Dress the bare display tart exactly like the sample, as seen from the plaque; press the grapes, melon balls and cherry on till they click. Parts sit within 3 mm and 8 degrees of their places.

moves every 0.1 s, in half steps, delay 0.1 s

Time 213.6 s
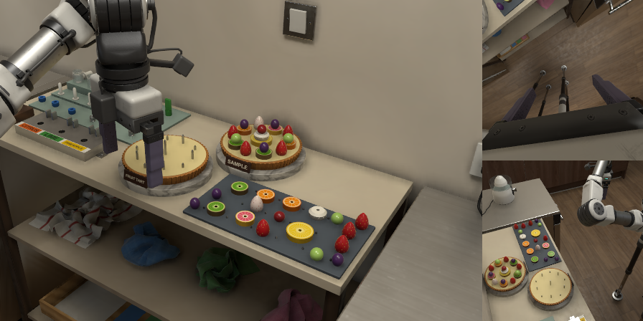C531 R463608419500600500566500425110e434572502

hold
B500499501
B501495503
B502489506
B503483509
B503477512
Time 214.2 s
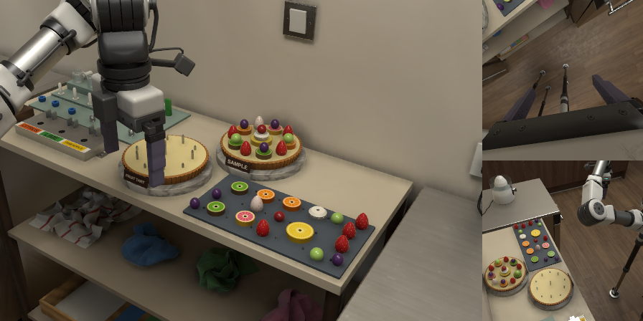C531 R465607419500600500567500426110e435572501

B504473515
B505469518
B506465520
B506461522
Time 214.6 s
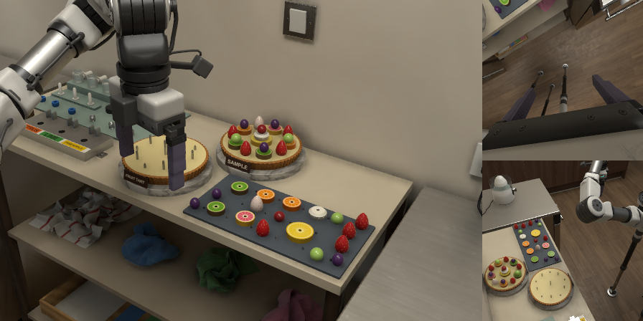C531 R471608417500600500569500428110e439572498

B507458523
B507457524
B508456525
B507455525
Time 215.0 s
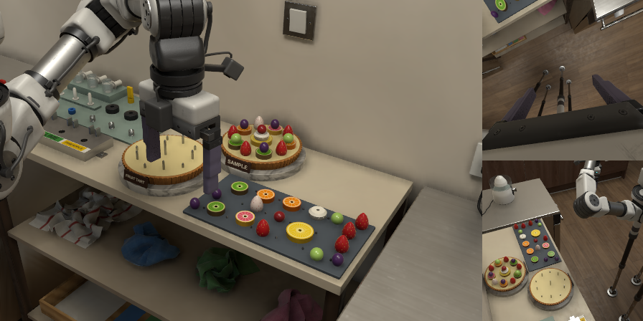C531 R483608415500600500574500433110e445572493

B507455525
B507456525
B507459524
B507461522
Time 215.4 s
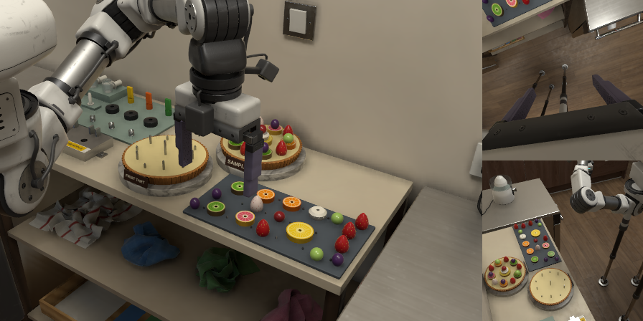C531 R494608413500600500579500438110e452572489

B506464520
B506467518
B505472516
B504476513
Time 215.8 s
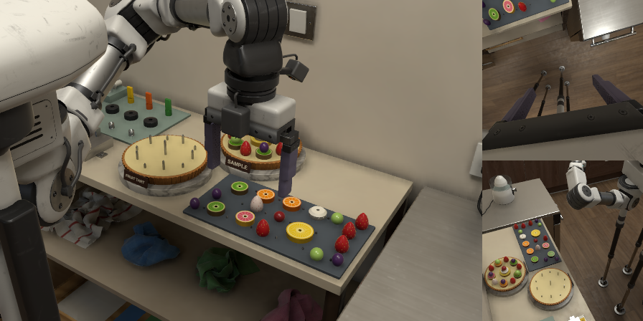C531 R507608413500600500583500444110e458572486

B502482511
B501487507
B501493504
hold
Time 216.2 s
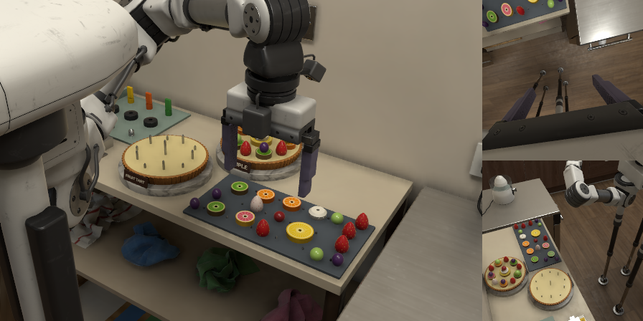C531 R512608413500600500584500446110e461572484

hold
hold
hold
hold
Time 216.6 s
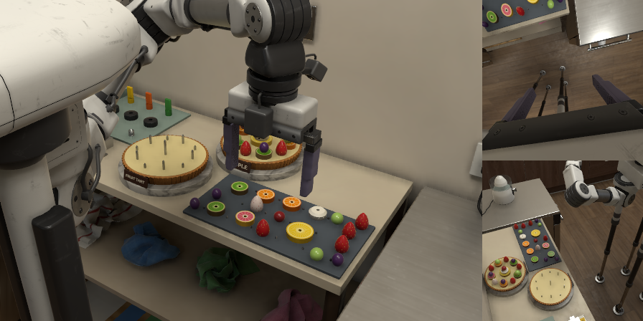C531 R512608413500600500584500446110e462572484

hold
hold
R506500516500498500500
R514502539500496500460
R525504569500494500460
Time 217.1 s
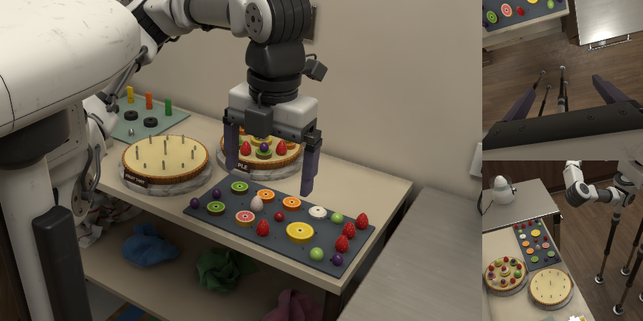C531 R513608413500600500584500446110e461572484

R534508592500494500460
R539514605500492500500e462532523
R540522608500492500460e452506513
R541530606500492500474e457502509
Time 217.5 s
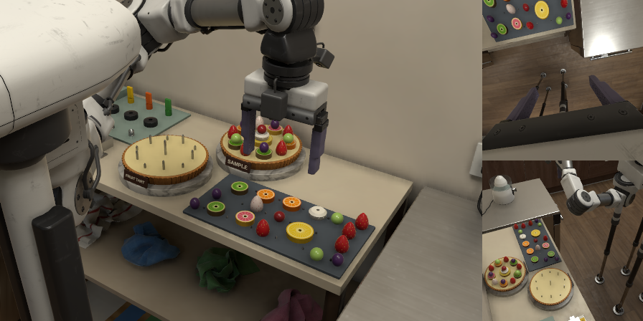C531 R519609431500600499587500451091e455579488

R537538604501492498500
R538550599501492498500
R537560594503492499500e484520509
R533572586503492499500e485506504
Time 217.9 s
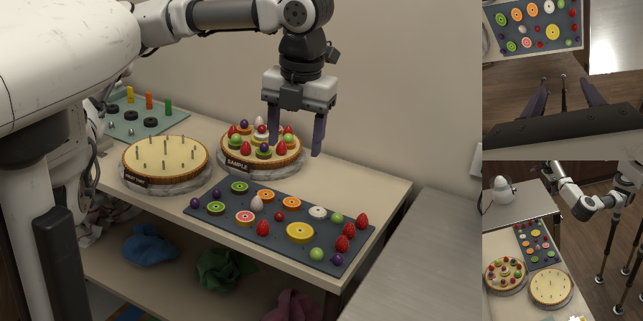C531 R526617452500600499590500456065e448582491

R530580577501492498500e488516506
R525590566501492498500
R522600556500492500500
R516606543500492500500
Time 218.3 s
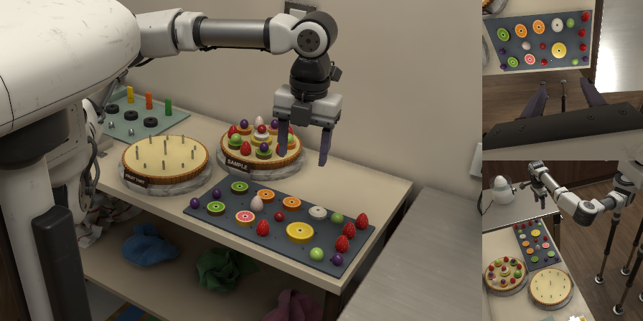C531 R532633468500600500592500461065e446587492

R513610531501492498500
R510612521501492498500
R507608515501492498500
R504588508500494500500
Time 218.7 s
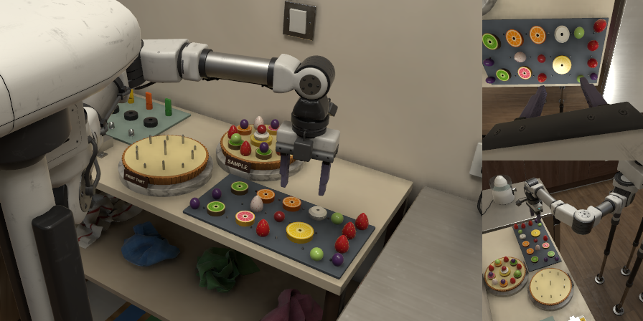C531 R535655476500600500594500466065e447598494

R501564503500496500500
R500540500
R500522500
R500508500
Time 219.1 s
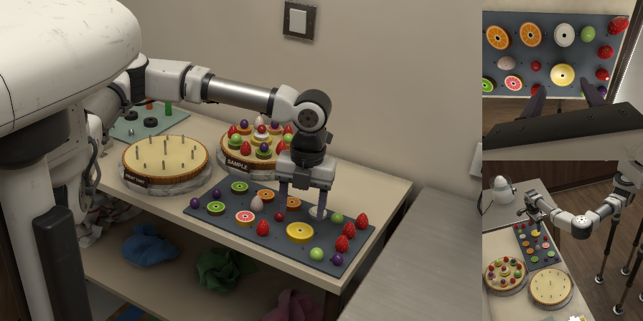C531 R535669477500600499595500470065e447605495

R500502500
hold
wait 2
R501514503
R502532504
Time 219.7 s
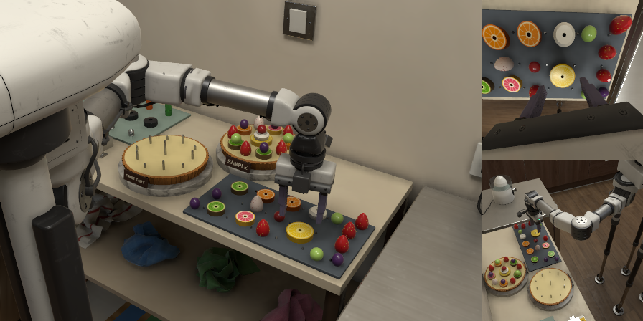C531 R535671477500600500595500470065e447605495

R502546504
R502548501
R500536500
R500520500
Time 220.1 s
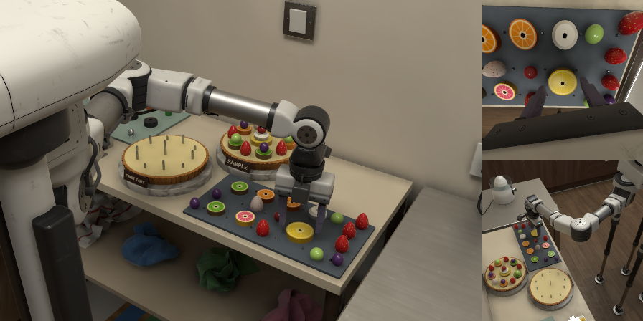C531 R536678478500600500595500470065e448609495

hold
hold
R500500500
R500500500500500500479
hold
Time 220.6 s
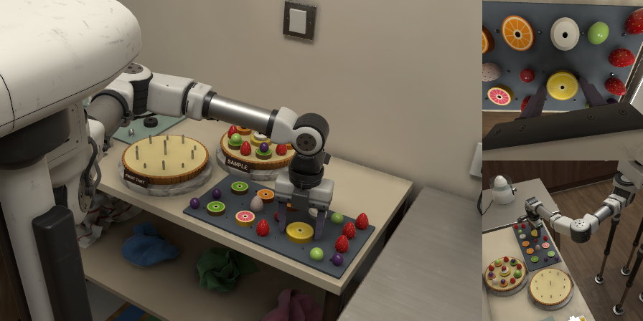C531 R536682478500600500595500470065e448611495

hold
hold
hold
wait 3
R500482500
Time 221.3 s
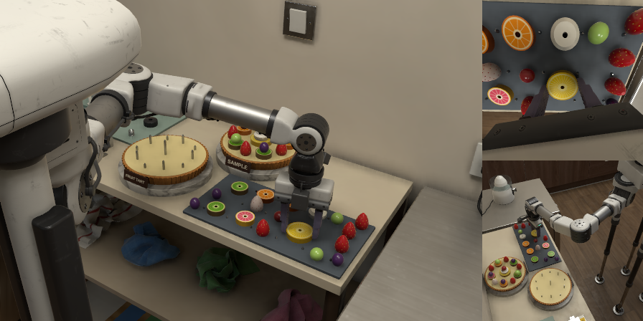C531 R536682478500600500595500470055e448611495

R498462503
R485434514
R466418528
R448418544
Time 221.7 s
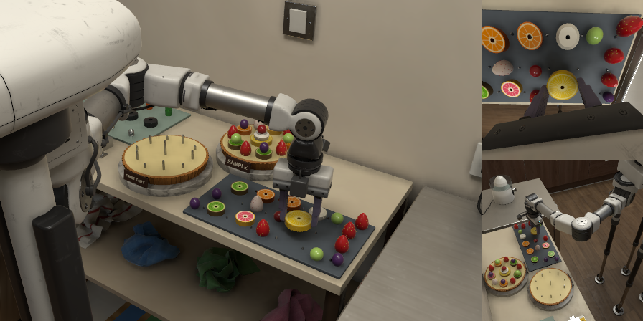C531 R535675479500600500595500470055e447607495

R434432556e421472501
R424448567e416480498
R418462570e414484494
R414472572e412488490
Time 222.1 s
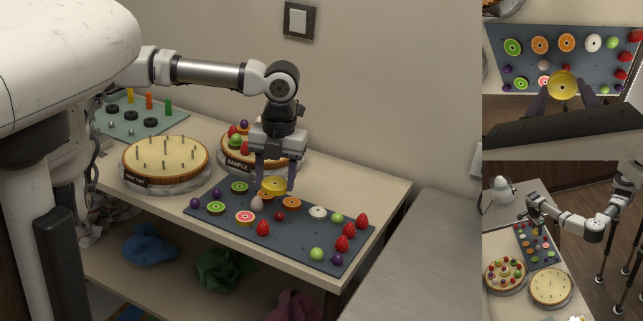C531 R520659491500600500595500469055e432600495

R414478572e419496487
R414484574
R414488574
R413492573
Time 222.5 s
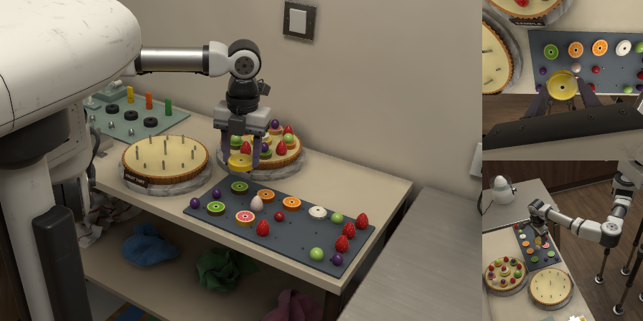C531 R502655506500600499595500469055e415599492

R413494573
R413496573
R413498573
R412502575
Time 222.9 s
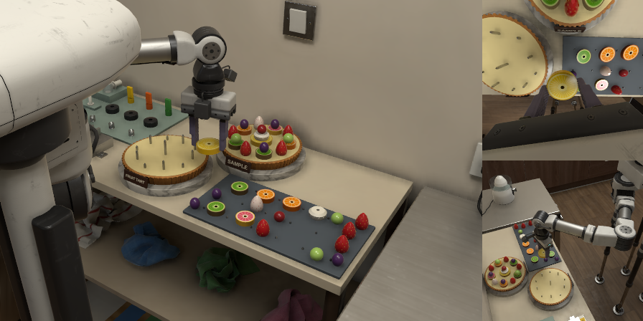C531 R483654520500600499595500469055e401599488

R412504575
R415506573
R422508567
R437512552
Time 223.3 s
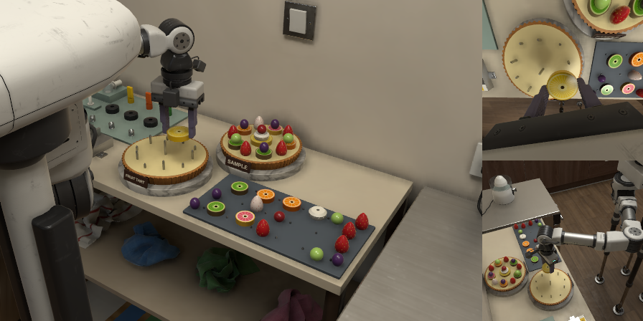C531 R465654535500600499595500469055e392600484

R456516535
R479516520
R493514507
R500508500
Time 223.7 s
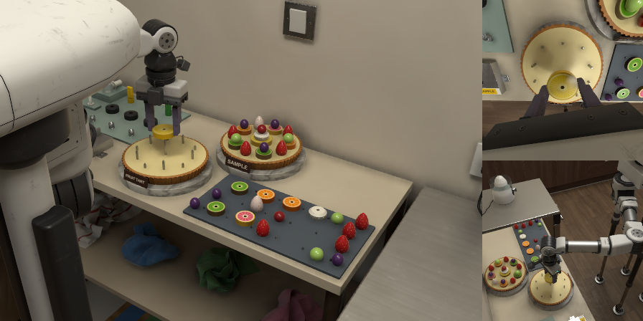C531 R457657541500600499595500470055e390602482

hold
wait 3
R502512501
R501524503
R501536503
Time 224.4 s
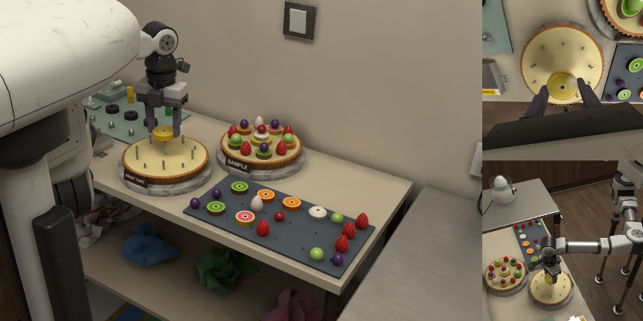C531 R458659541500600499595500470055e390603482

R502538501
R500546500
R500548500
R500538500
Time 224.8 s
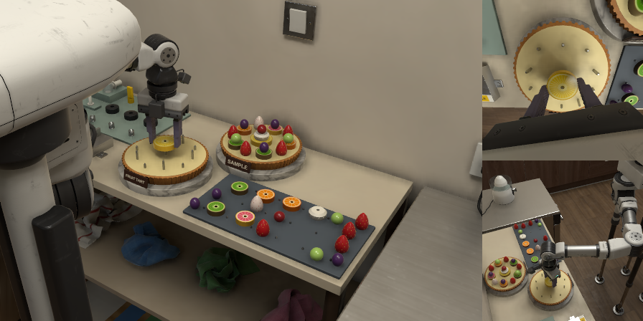C531 R458667542500600499595500470055e390606483

R500520500
R500506500
hold
hold
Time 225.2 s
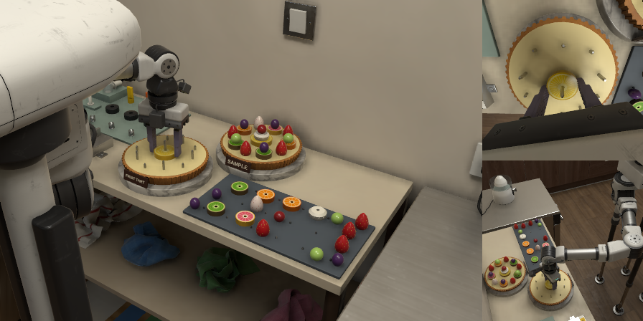C531 R458672542500600499595500470055e390609483

R500502500500500500510
R500502500501500498509
hold
hold
hold
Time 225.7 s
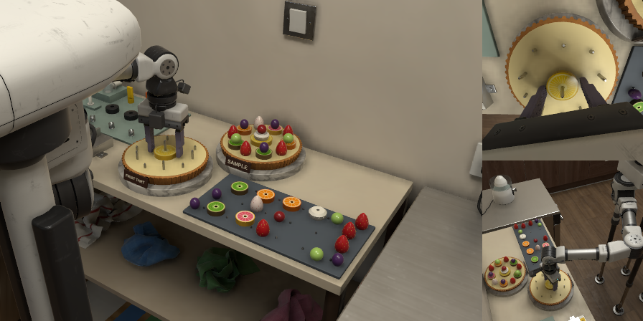C531 R458672542501600500595499470065e390609483

hold
R500490500
R500474500
R512452494500498500500
R534434482500494500500
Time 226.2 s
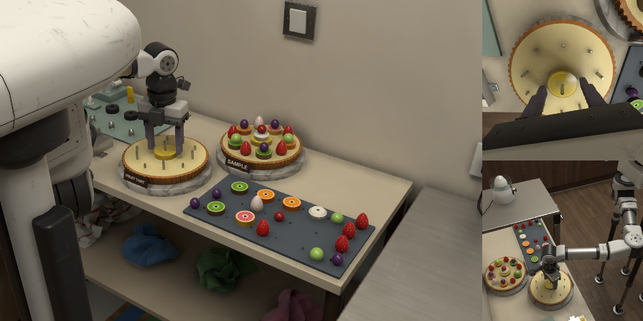C531 R458669542501600500595499470064e389608483

R562436467501490503483
R582452455499486502500
R595470447500486500500
R601480446500484500500
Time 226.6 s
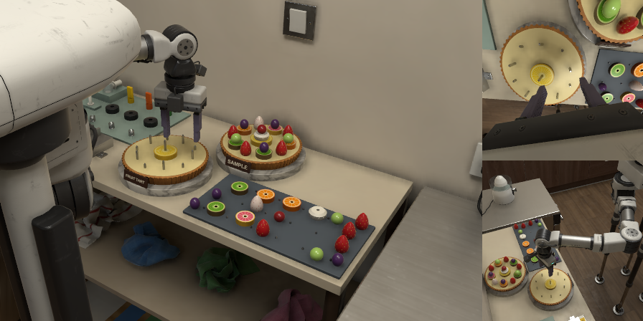C531 R471658535500600500597500477057e395601485

R602488444500484500500e561498525
R602494444498484499500
R602498444498484499500
R601498446500484500500
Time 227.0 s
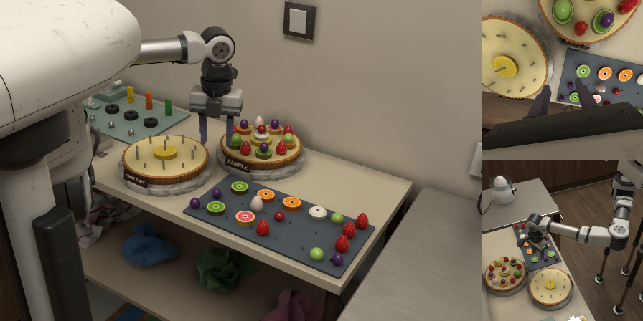C531 R492655524500600500599500488047e407600490

R601500446500484500500
R602504444500484500500
R602506444500484500500
R602510444501484498500
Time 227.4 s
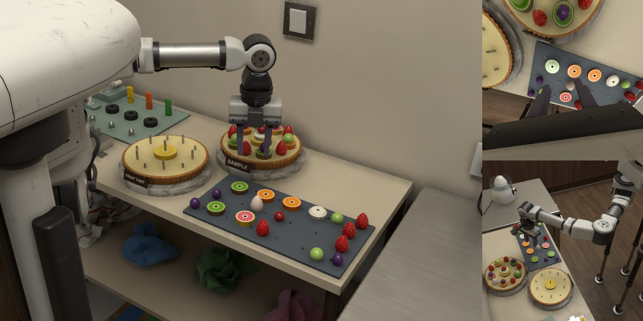C531 R511655514499600500600501499047e423599494

R601514446501484498500
R599520445500484500500
R594528448500484500500
R589542452500484500500
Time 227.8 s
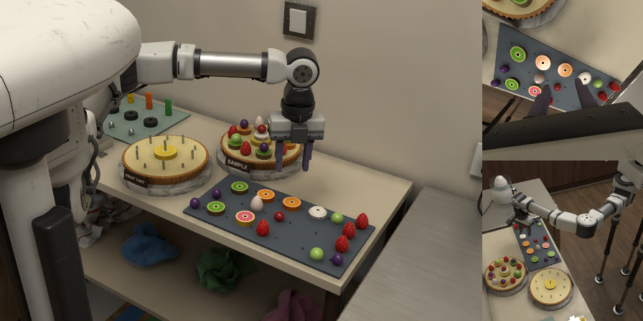C531 R532658503499600500599501510047e442600495

R571548461499486497500
R543552476499490497500
R518542491501492498500
R505528496
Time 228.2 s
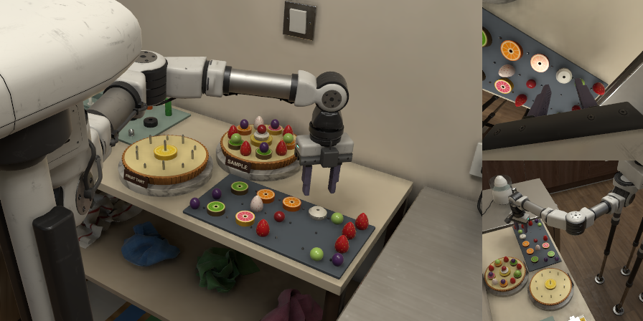C531 R547668495500600500598500521047e456604493

R501514498
hold
hold
hold
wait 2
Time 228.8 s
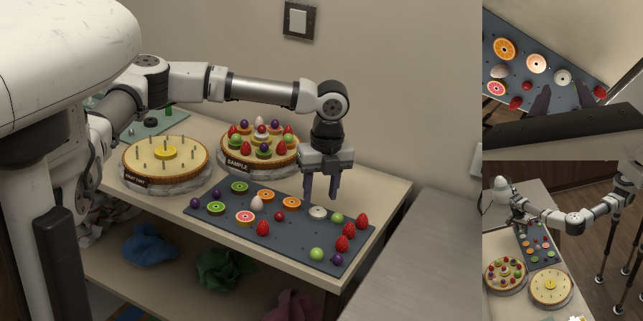C531 R547671495500600500598500522047e457606493

R499514502
R501530503
R500546500
R500548500
R500536500
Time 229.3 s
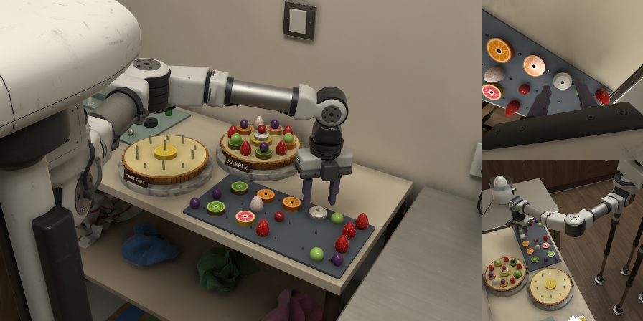C531 R547676495500600500598500522047e458609493

R500520500
hold
hold
hold
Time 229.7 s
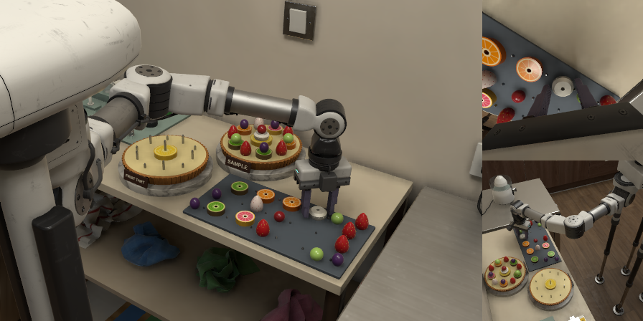C531 R547682495500600500598500522047e458611493

R500500500500500500479
hold
hold
hold
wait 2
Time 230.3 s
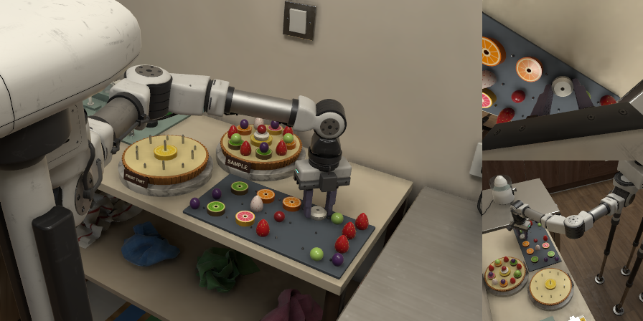C531 R547682495500600500598500522038e458611493

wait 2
R500482500
R496460502
R483432510
R464416521
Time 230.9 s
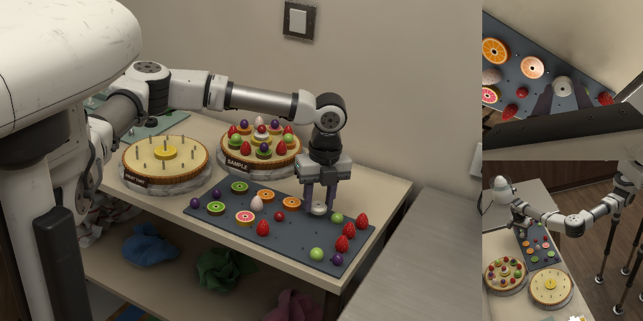C531 R547678495500600500598500522038e457609493

R440418534
R423432541
R411450548
R407460553e410488503
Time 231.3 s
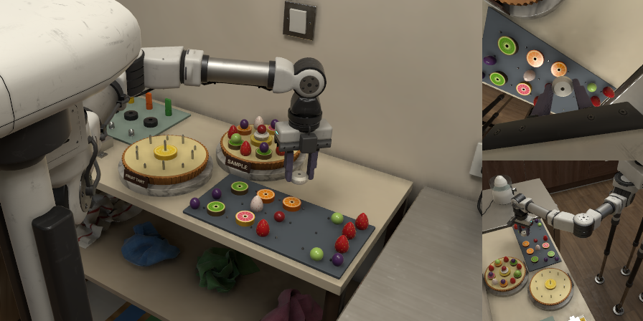C531 R534661502501600500598499522038e446601495

R404470555
R402478554
R400484553
R399488554
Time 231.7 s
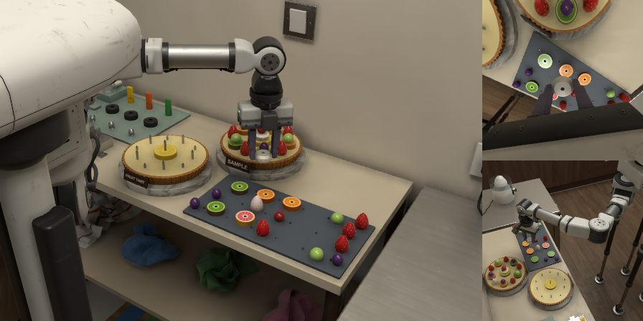C531 R516656511500600500598500522038e427598495

R398492556
R400494557
R400496557
R399498554
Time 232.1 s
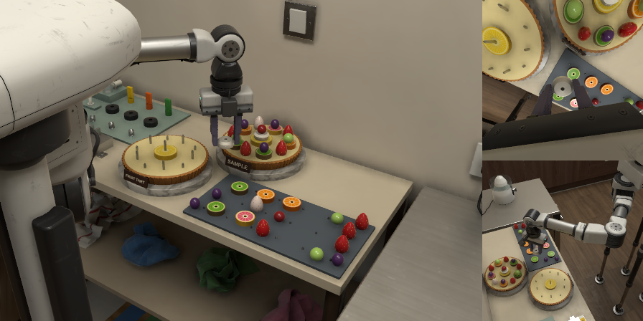C531 R493653524500600500598500522038e410598491

R399500554
R399502554
R402506554
R409508551
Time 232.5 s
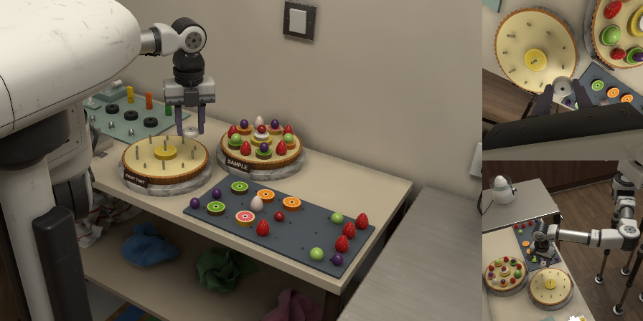C531 R472654535500600500598500522038e397598486

R428514540
R450516526
R474518513
R492514504
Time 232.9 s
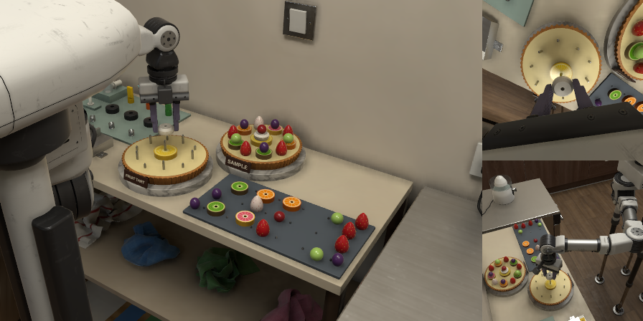C531 R459656541500600500598500522038e390600483

hold
R502502501
hold
R500500500
hold
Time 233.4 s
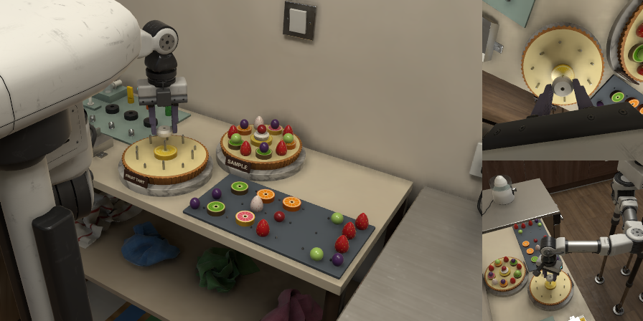C531 R458658542500600500598500522038e390601482

hold
R500512500
R500524500
R501530498
R501530498
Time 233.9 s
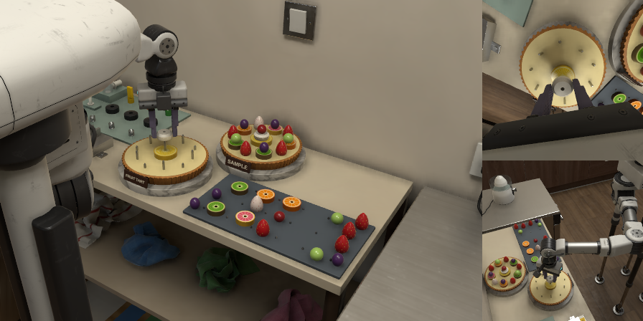C531 R458661542500600500598500522038e390602482

R500534500
R500538500
R500530500
R500518500
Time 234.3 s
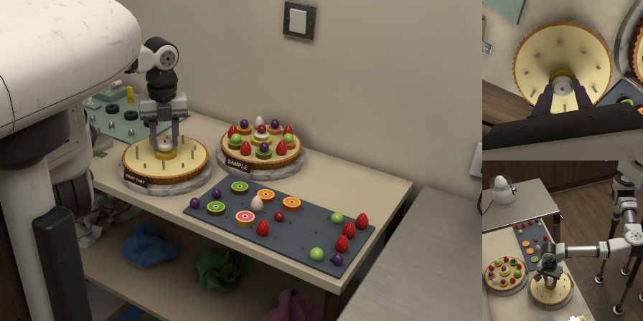C531 R458667542500600500598500522038e390605483

hold
hold
R500502500500500500510
R500502500500500500508
hold
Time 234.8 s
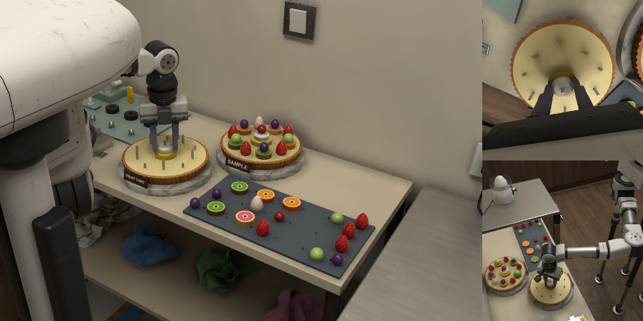C531 R458669542500600500598500522038e390606483

hold
R500496500
R500482500
R504466498
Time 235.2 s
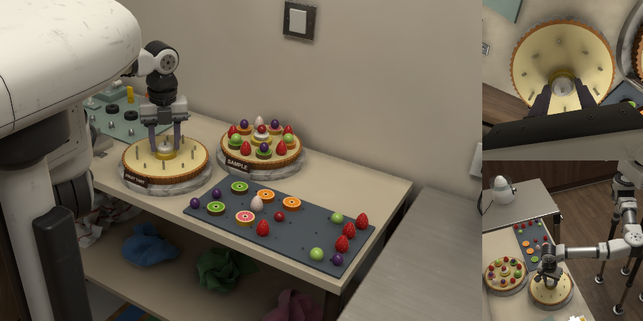C531 R458669542500600500598500522046e390606483

R521452488
R543450474500500500490
R568458457
R584472446
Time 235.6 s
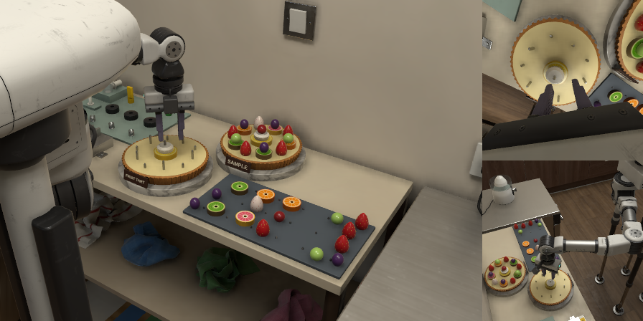C531 R463660538500600500598500522036e391602483

R593484440
R594490438e552498524
R597492438
R594496438
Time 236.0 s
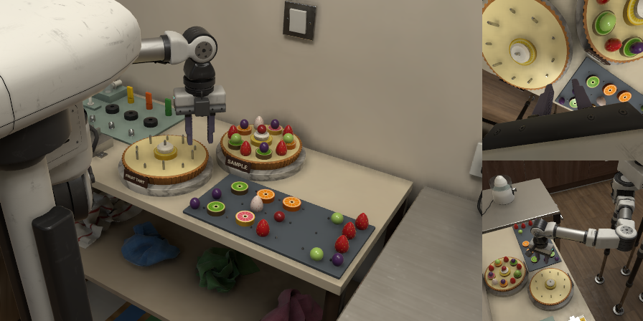C531 R480657528500600501598500522036e400599487

R594498438
R594500438
R597500438
R595502440
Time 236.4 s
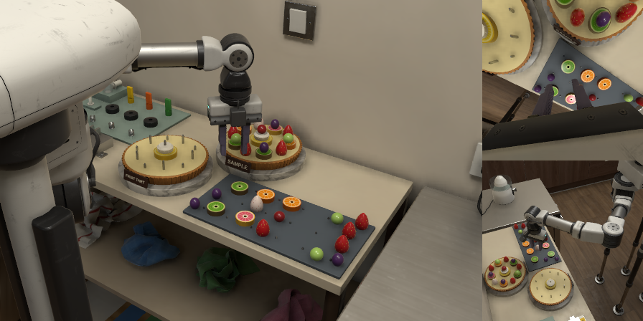C531 R502656514500600500598500522036e413599492

R594504438
R594504438
R595504440
R595506440
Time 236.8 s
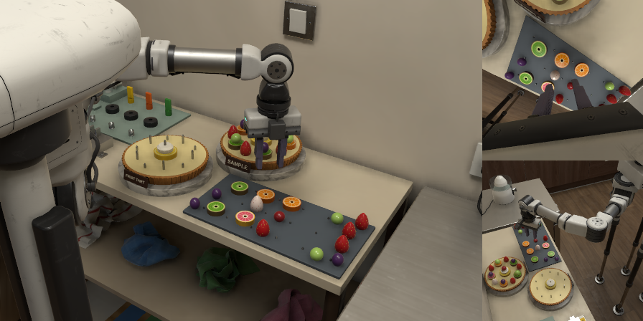C531 R519657503500600500598500522036e430598495

R594510438
R593514440
R593518440
R593522440
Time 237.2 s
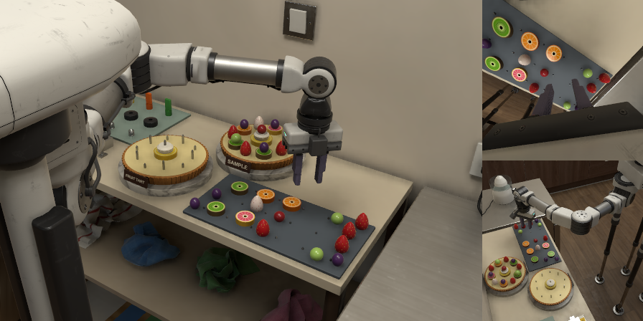C531 R542659490500600500598500522036e449599494

R588530444
R579538450
R554542464
R531540480
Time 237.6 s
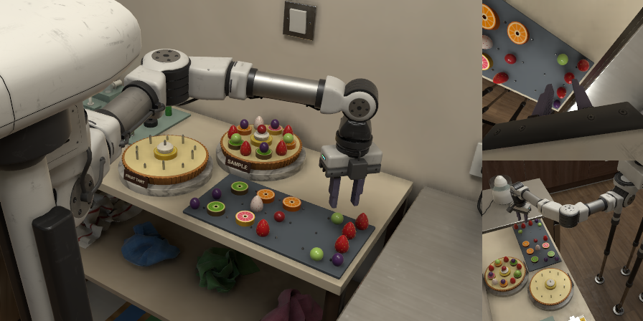C531 R557664480500600500598500522036e468602490

R512530494
R504518498
R500508500
hold
